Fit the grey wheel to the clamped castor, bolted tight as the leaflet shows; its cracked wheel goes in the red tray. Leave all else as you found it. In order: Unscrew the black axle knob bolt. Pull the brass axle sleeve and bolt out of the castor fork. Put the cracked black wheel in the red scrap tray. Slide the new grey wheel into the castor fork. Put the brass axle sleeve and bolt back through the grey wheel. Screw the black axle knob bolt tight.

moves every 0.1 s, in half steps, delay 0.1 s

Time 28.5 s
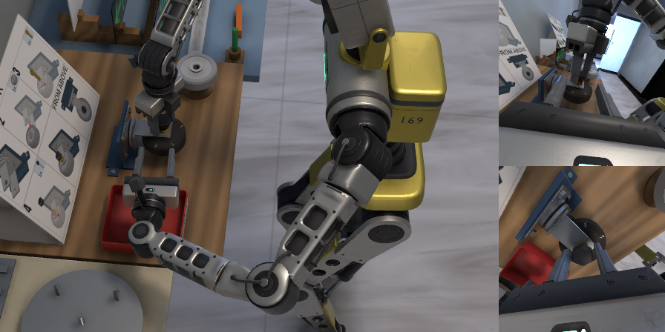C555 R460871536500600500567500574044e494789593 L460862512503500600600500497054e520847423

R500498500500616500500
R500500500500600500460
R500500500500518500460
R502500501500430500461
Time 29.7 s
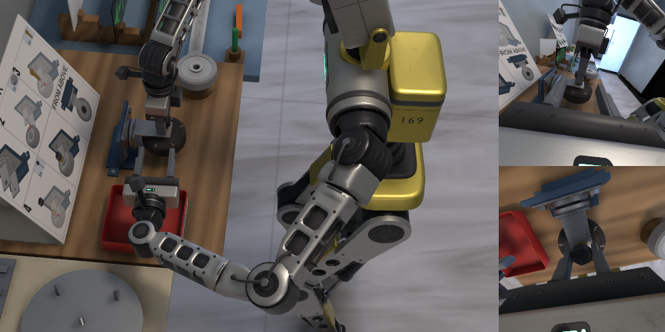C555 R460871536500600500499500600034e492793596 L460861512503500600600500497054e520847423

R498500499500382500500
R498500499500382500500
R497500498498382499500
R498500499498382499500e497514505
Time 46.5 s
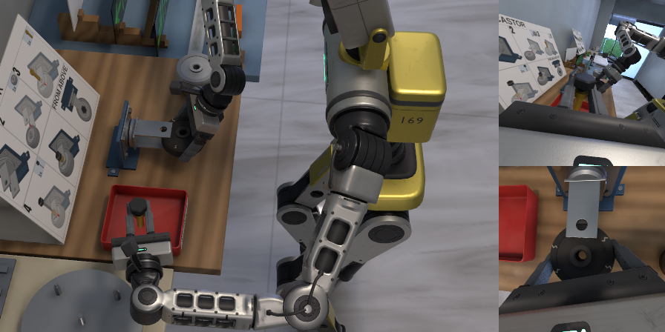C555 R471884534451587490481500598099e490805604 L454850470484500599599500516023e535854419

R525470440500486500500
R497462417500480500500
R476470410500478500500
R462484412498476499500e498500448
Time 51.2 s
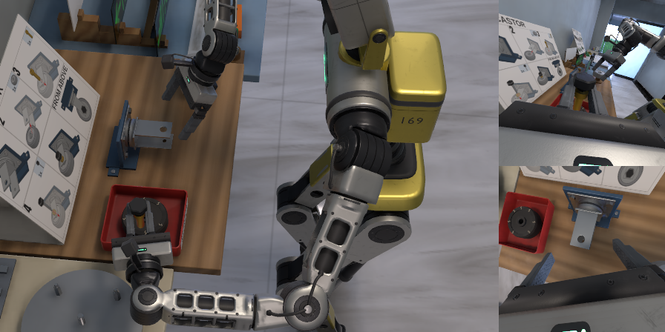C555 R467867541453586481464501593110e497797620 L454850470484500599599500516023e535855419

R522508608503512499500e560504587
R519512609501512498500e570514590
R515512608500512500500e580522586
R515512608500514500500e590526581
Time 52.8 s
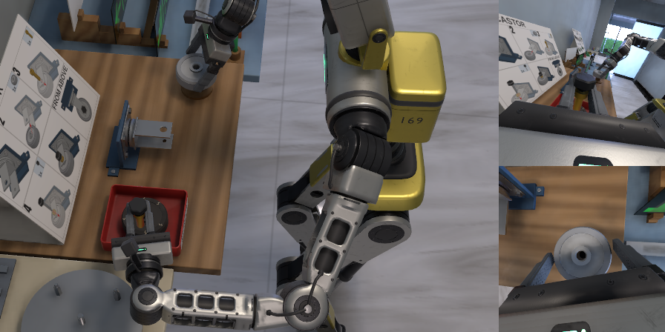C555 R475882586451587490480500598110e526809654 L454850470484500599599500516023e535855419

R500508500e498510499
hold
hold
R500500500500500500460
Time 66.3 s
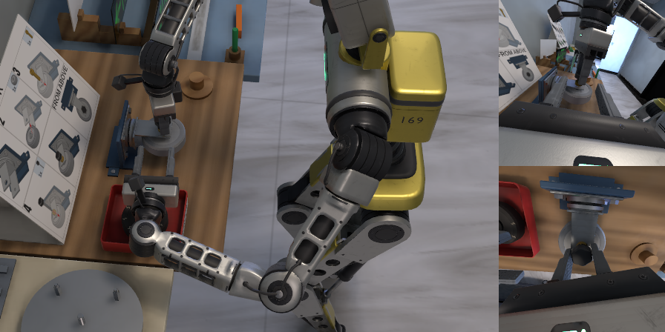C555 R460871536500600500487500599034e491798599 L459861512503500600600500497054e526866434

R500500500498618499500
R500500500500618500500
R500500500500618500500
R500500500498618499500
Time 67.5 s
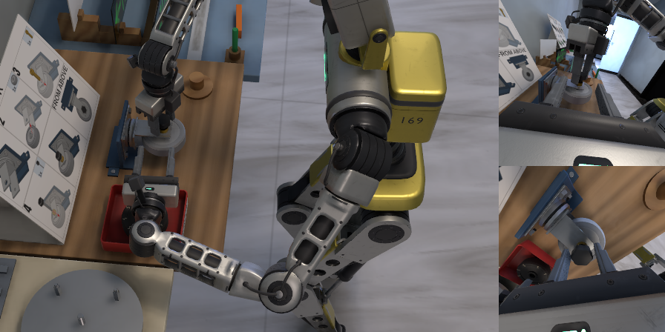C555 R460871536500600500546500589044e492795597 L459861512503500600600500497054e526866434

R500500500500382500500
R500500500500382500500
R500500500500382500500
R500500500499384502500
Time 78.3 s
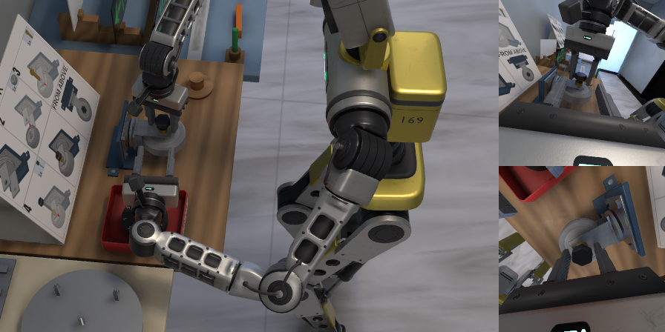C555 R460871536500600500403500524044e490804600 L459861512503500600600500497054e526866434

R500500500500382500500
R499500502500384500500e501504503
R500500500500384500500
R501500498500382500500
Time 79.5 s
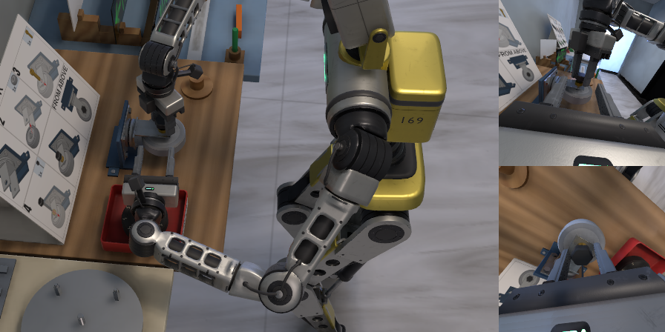C555 R460871536500600500566500425044e489809601 L459861512503500600600500497054e526866434

R500500500500500500500
hold
hold
R500500500500550500460
R500500500500600500460
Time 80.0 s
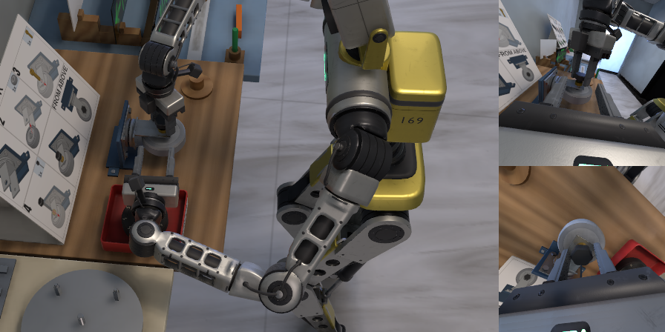C555 R460871536500600500567500426044e489809601 L459861512503500600600500497054e526866434

R500500500500616500465
R500500500500618500500
R500500500500618500500
R500500500500618500500
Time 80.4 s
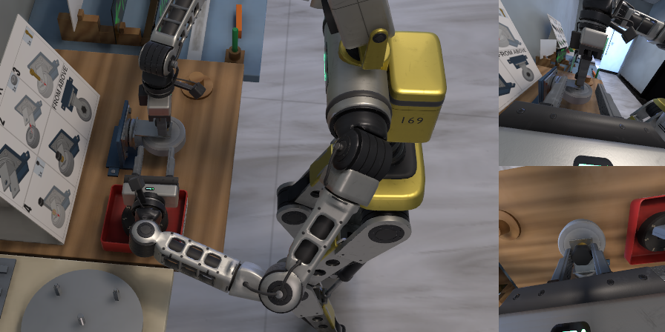C555 R460871536500600500492500400034e489808601 L459861512503500600600500497054e526866434

R500500500500618500500e502482497
R500500500500618500500
R500500500501618498500
R500500500501618498500
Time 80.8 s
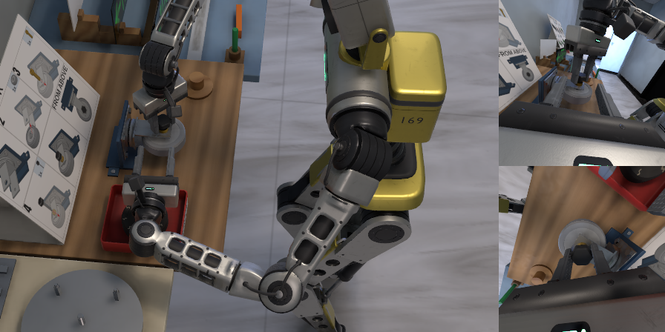C555 R460871536500600500417500445034e490806601 L459861512503500600600500497054e526866434

R500500500500618500500
R500500500500618500500
R500500500499618497500
R500500500498618499500
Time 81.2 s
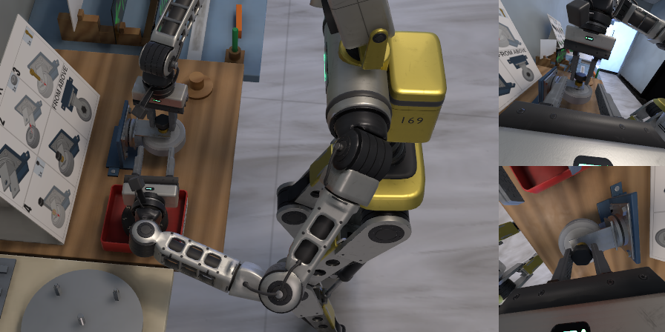C555 R460871536500600500405500531034e490804600 L459861512503500600600500497054e526866434

R500500500498618499500e503480495
R500500500498618499500
R500500500498618499500
R500500500498618499500
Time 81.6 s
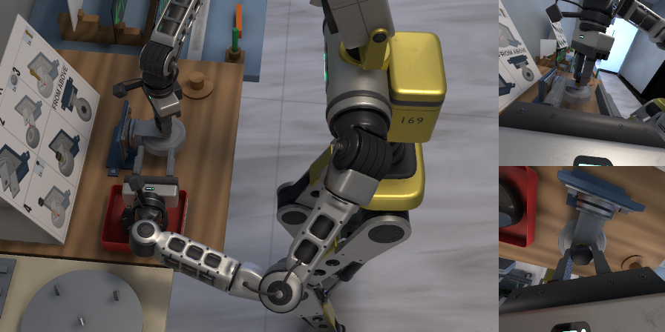C555 R460871536500600500465500594034e491800599 L459861512503500600600500497054e526866434

R500500500498618499500
R500500500498618499500
R500500500500618500500
R500500500500618500500
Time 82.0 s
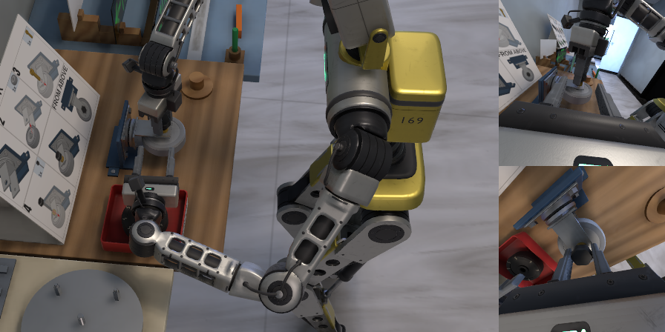C555 R460872536500600500551500586034e491797598 L459861512503500600600500497054e526866434

R500500500500618500500e507476490
R500500500500602500510
R500500500500518500500
R500500500500428500500
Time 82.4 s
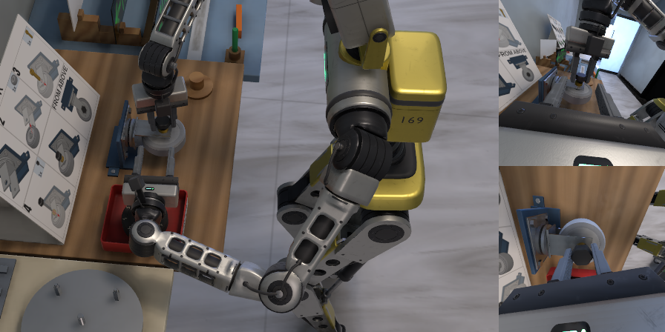C555 R460872536500600500598500518043e492793595 L459861512503500600600500497054e526866434

R500500500500390500500
R500500500499382502500
R500500500499382502500
R500500500500382500500
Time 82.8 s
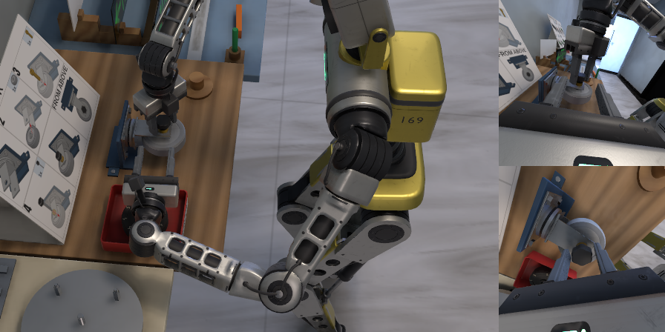C555 R460871536500600500564500577044e491796598 L459861512503500600600500497054e526866434

R500500500500382500500
R500502500500382500500
R500500500500382500500e499508502
R500500500500382500500
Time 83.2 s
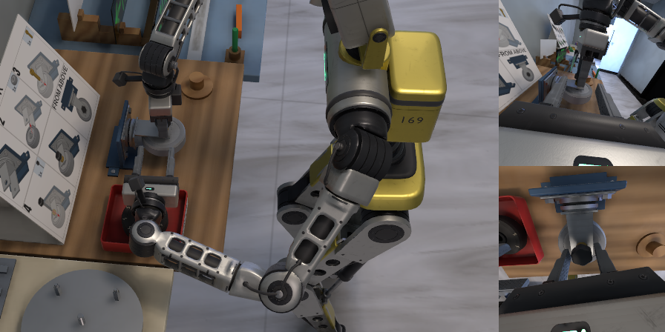C555 R460872536500600500480500598044e490801599 L459861512503500600600500497054e526866434

R500500500500382500500
R500500500500384500500
R500500500500384500500
R500500500500382500500
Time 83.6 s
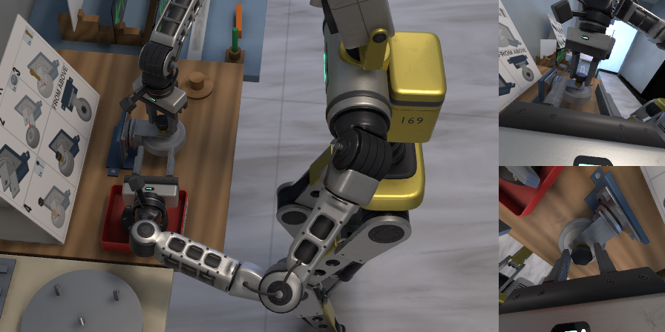C555 R460871536500600500411500546044e490803600 L459861512503500600600500497054e526866434

R500500500500382500500
R500500500498382499500
R500500500500382500500e499508502
R500500500499382502500
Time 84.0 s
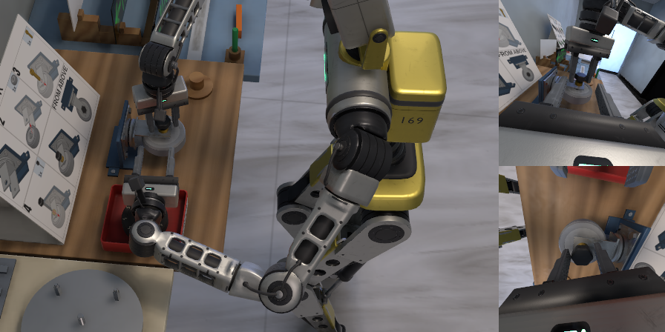C555 R460872536500600500409500458044e490806601 L459861512503500600600500497054e526866434

R501502498500382500500
R499502502500382500500
R500500500500382500500
R500500500500384500500e500502500
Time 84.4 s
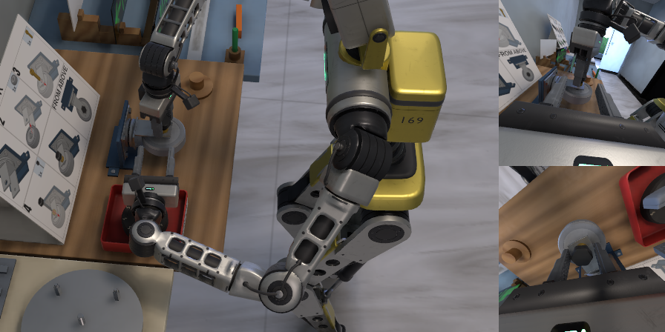C555 R460872536500600500476500403044e489809601 L459861512503500600600500497054e526866434

R500500500500382500500
R498498499500398500460
R500500500500482500460
R500500500500572500461
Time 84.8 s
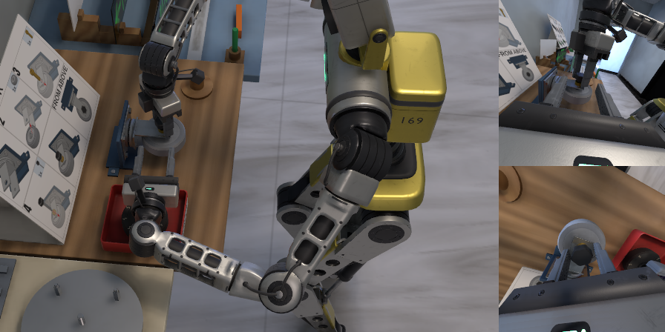C555 R460872536500600500557500418039e489810601 L459861512503500600600500497054e526866434

R500500500500610500500
R500500500500618500500
R500500500500618500500e501486496
R500500500501618498500
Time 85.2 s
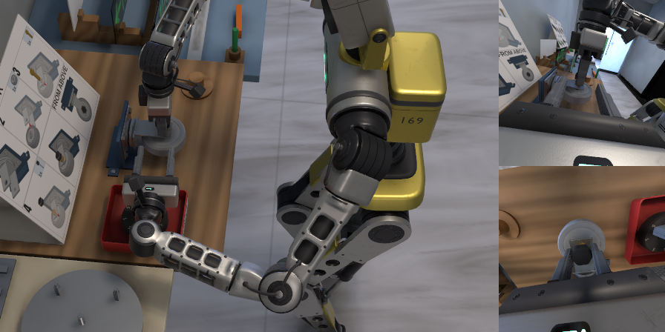C555 R460872536500600500491500400034e489809601 L459861512503500600600500497054e526866434

R500500500501618498500
R500500500501618498500
R501500498501618498500
R501500498501618498500
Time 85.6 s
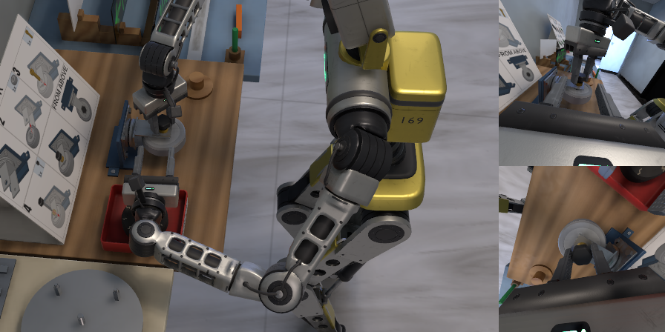C555 R460872536500600500417500445034e490806601 L459861512503500600600500497054e526866434

R501500498501618498500e502486494
R500500500499618497500
R500500500498618499500
R500500500498618499500
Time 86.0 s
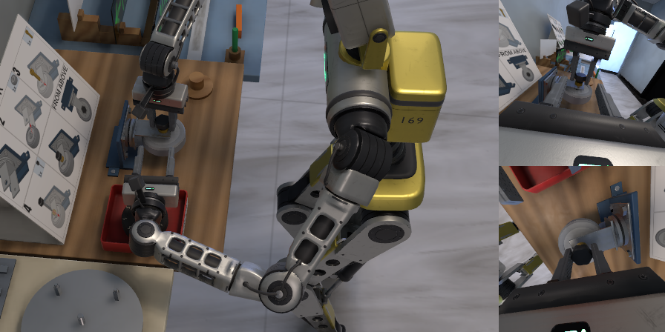C555 R460872536499600500405499531034e490804600 L459861512503500600600500497054e526866434

R501500498498618499500e502484494
R500500500498618499500
R500500500498618499500
R500500500498618499500
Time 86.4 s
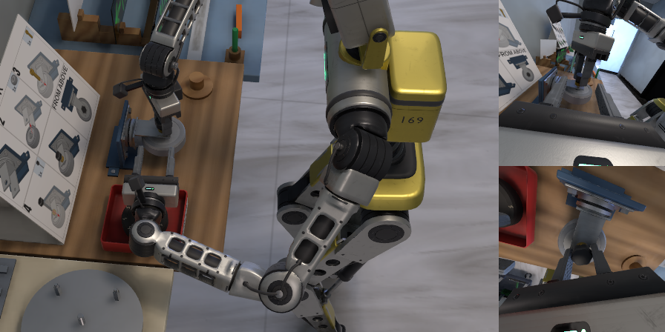C555 R460872536500600501465499594034e490801599 L459861512503500600600500497054e526866434

R500500500498618499500
R500500500498618499500e504482493
R500500500498618499500
R500500500500618500500
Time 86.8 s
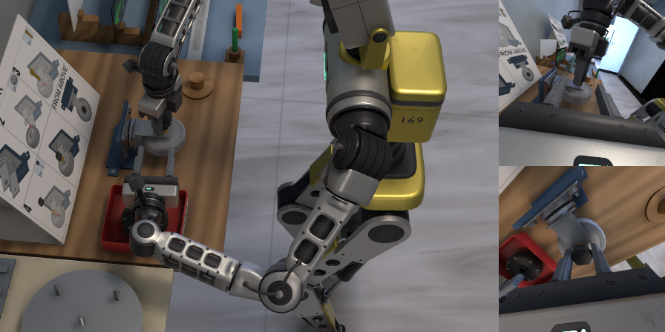C555 R460872536500600501551500586034e491797598 L459861512503500600600500497054e526866434

R500500500500618500500
R500500500500610500500
R500500500500568500500
R500500500500524500500
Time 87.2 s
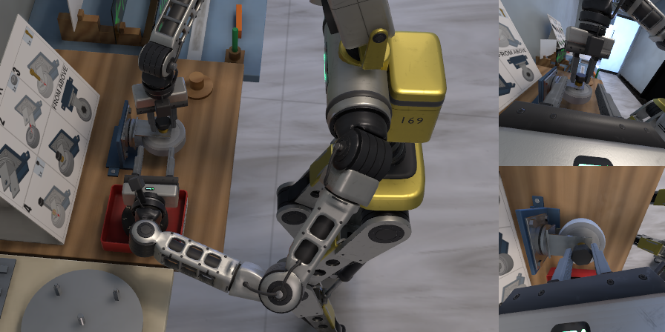C555 R460872536500600500599500515034e492794596 L459861512503500600600500497054e526866434

hold
hold
R500500500500450500510
R500500500499398502500
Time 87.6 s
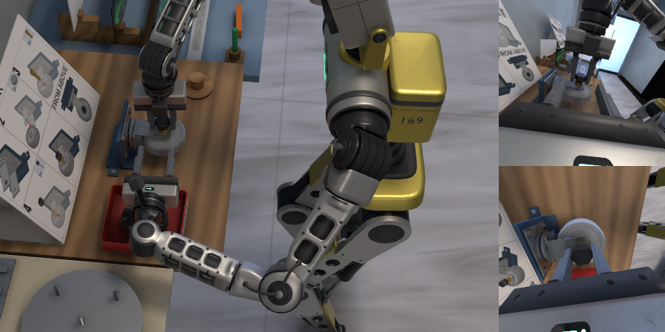C555 R460872536500600500600500505034e492793595 L459861512503500600600500497054e526866434

R500500500499382502500
R500500500500382500500
R500500500500382500500e497512505
R500502500500384500500
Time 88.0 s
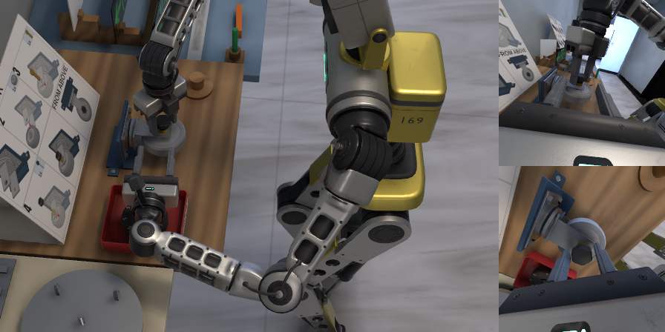C555 R460872536500600500564500577044e491797598 L459861512503500600600500497054e526866434

R500500500500384500500
R499500502500382500500
R500500500500382500500
R500500500499382502500
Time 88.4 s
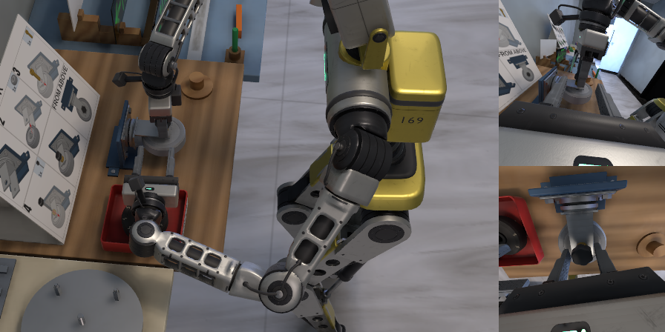C555 R460872536500600500480500598044e490801599 L459861512503500600600500497054e526866434

R500500500499382502500
R500500500500382500500
R500500500500382500500e498506499
R500500500500382500500
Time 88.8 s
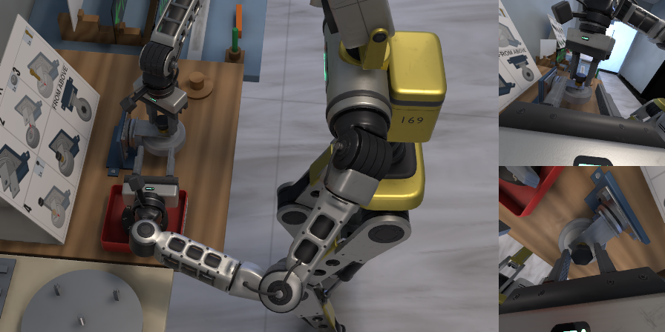C555 R460872536500600500411500545044e490804600 L459861512503500600600500497054e526866434

R500500500500382500500
R500502500500382500500
R500500500500384500500
R500500500500400500460
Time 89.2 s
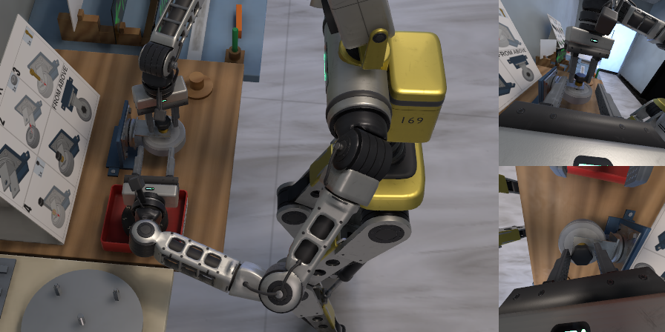C555 R460872536500600500409500458044e490806601 L459861512503500600600500497054e526866434

R500500500500482500460
R500502500500570500465
R500502500500610500500e503484499
R500502500500618500500
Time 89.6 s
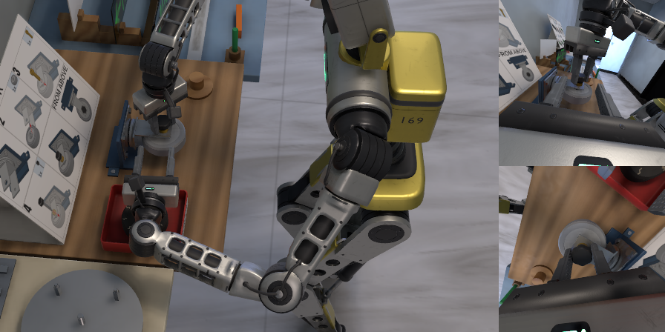C555 R460872536500600500417500445034e490807601 L459861512503500600600500497054e526866434

R500502500500618500500
R500502500500618500500
R500502500500618500500
R500502500500618500500
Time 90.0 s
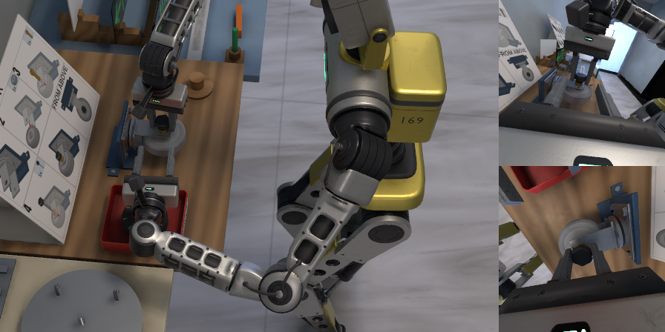C555 R460872536500600500405500531034e490804600 L459861512503500600600500497054e526866434

R500502500500618500500
R500502500500618500500e503482495
R500502500500618500500
R500502500500618500500
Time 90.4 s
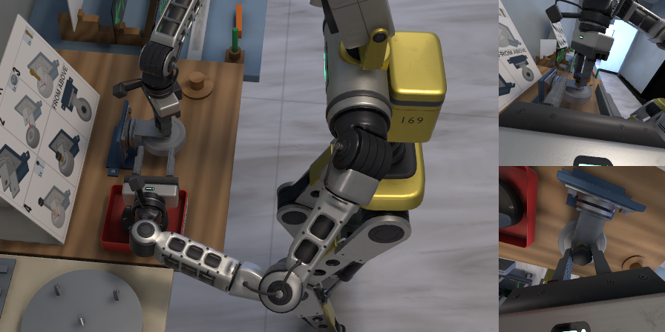C555 R460872536500600500465500594034e490801599 L459861512503500600600500497054e526866434

R500502500500618500500
R501502498500618500500
R501502498498618499500e506478492
R501502498498618499500
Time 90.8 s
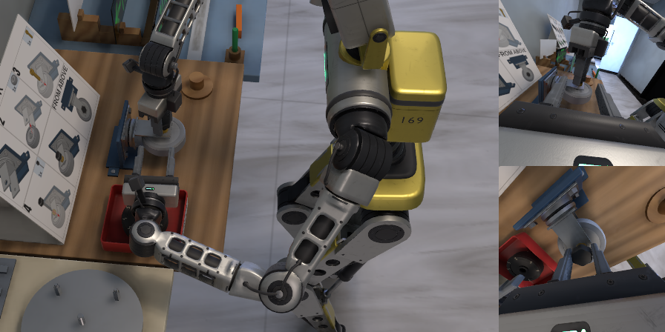C555 R460872536500600500552500586034e491798598 L459861512503500600600500497054e526866434

R501502498500618500500
R501502498500600500510
R501502498500518500500
R498500499500430500500
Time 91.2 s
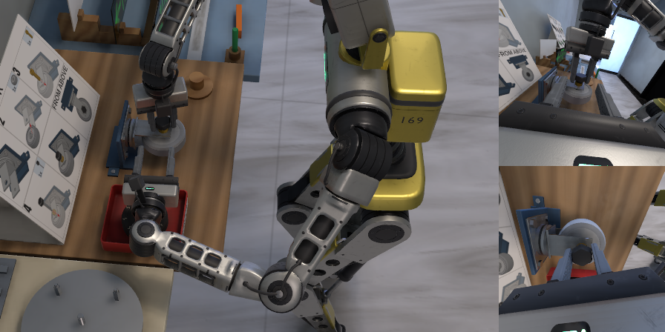C555 R460872536500600500598500518044e492793596 L459861512503500600600500497054e526866434

R499498502500390500500
R499500502500382500500
R500500500500382500500
R500500500500382500500
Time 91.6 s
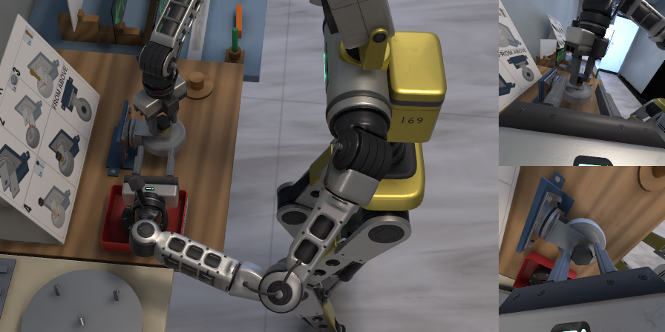C555 R460872536500600500565500576044e491797598 L459861512503500600600500497054e526866434

R500500500500382500500
R500500500500382500500
R500500500500382500500e498512503
R500500500498382499500
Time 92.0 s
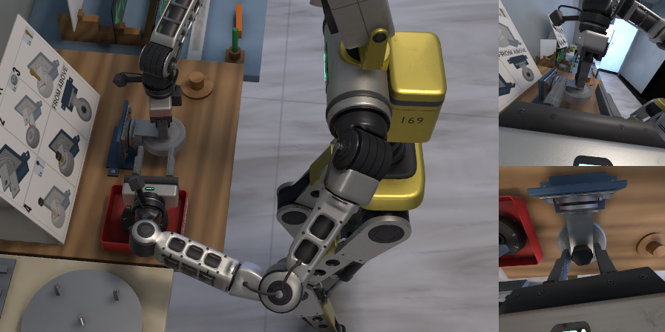C555 R460872536500600500480500598044e490801599 L459861512503500600600500497054e526866434

R500500500499382502500
R500500500499382502500
R500500500500382500500
R500500500500382500500e498506499
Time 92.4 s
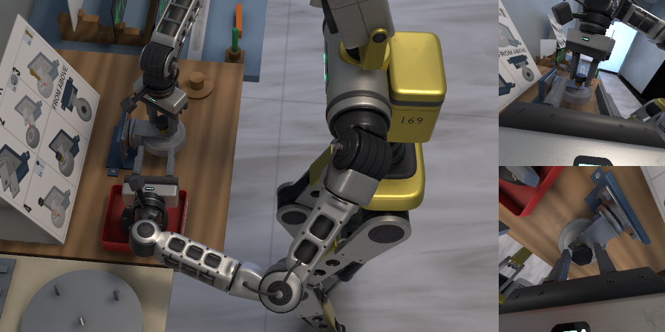C555 R460872536500600500411500545044e490804600 L459861512503500600600500497054e526866434

R500500500500382500500
R500500500500384500500
R500500500500384500500
R500500500500398500460
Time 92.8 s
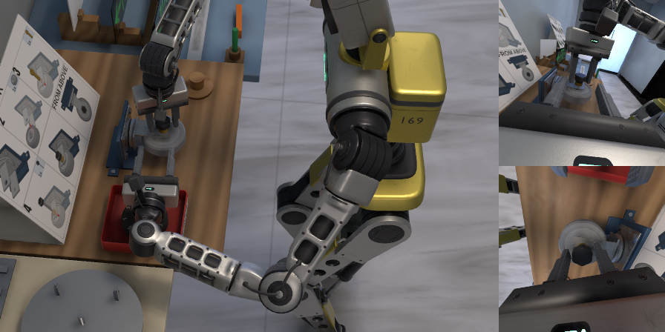C555 R460872536500600500409500459044e490806601 L459861512503500600600500497054e526866434

R500500500500482500460
R500502500500570500490
R500502500500610500490e501488496
R500502500500618500490
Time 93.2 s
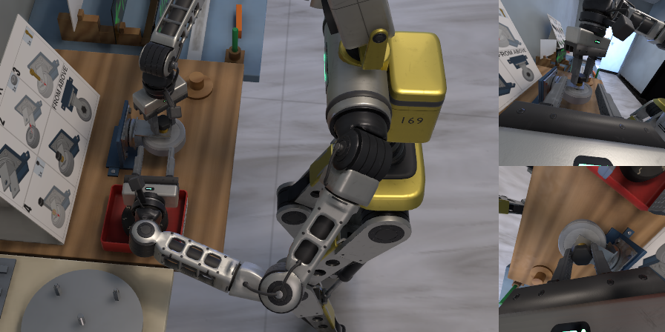C555 R460872536500600500417500445034e490807601 L459861512503500600600500497054e526866434

R500502500500618500500
R500502500500618500500
R500502500500618500500e502486497
R500502500500618500500
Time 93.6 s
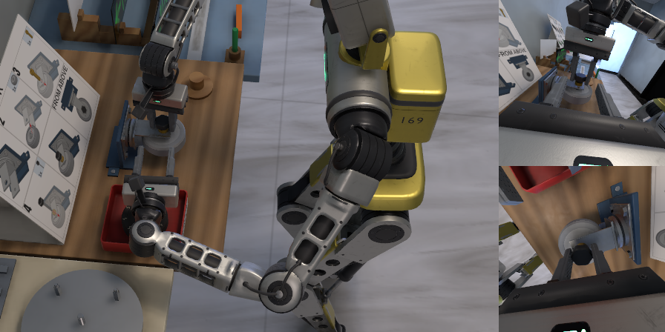C555 R460872536500600500405500531034e490805600 L459861512503500600600500497054e526866434

R500502500500618500500
R500502500498618499500
R500502500498618499500e503482495
R500502500498618499500
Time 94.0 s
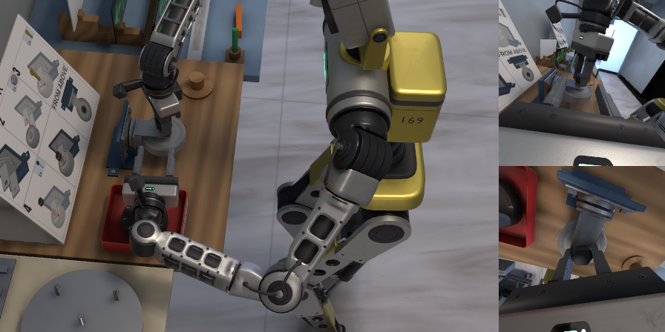C555 R460872536500600500465500594034e490802599 L459861512503500600600500497054e526866434

R500502500498618499500
R500502500498620499500 L500500500
R501502498500622500500
R500502500500622500500
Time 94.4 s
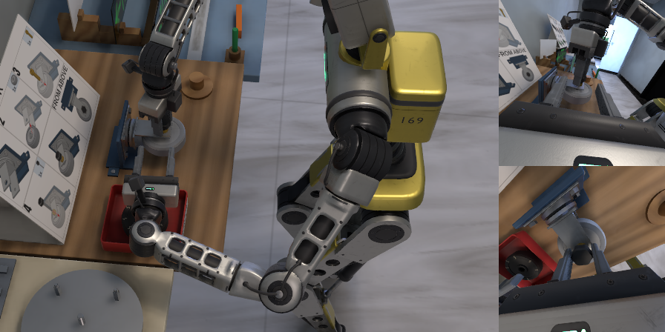C555 R460872536500600500550500587035e491798598 L459861512503500600600500497054e526866434

R500500500500622500500
R500500500500616500500
R500500500500574500500
hold
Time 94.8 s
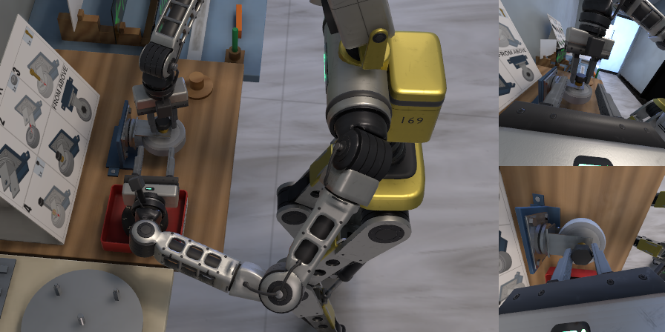C555 R460872536500600500598500518036e492794596 L459861512503500600600500497054e526866434

R499500502500508500500
hold
R499500502500504500526
hold
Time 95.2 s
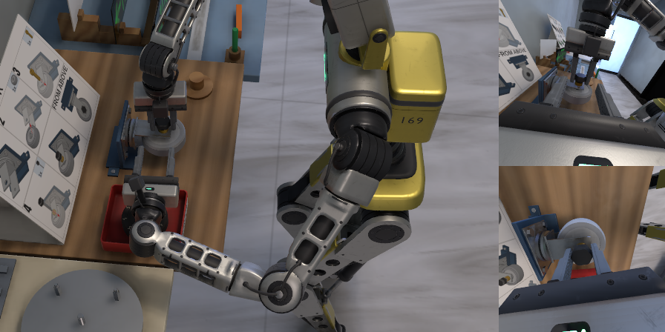C555 R460872536500600500600500507034e492794596 L459861512503500600600500497054e526866434

hold
hold
R501494498500498500512 L501498496
R501460498500478500500 L500486478
